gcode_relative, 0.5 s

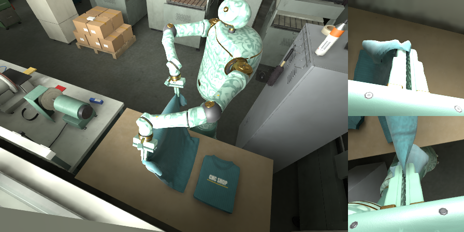R 321 119 482, -11 22 -97, 85 -49 -21, 3. L 556 537 480, 17 47 -87, 88 -47 -8, 3. Base. Camera 463 860 1283, -9 -58 -81, -99 13 2

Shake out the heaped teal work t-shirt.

T1 G91 G1 X0.0 Y-0.6 Z0.1 A0.0 B0.0 C0.0 S3.2
T2 G91 G1 X0.0 Y0.0 Z0.0 A0.0 B0.0 C0.0 S0.0
M100 (base) 31.5 -16.7 -0.1
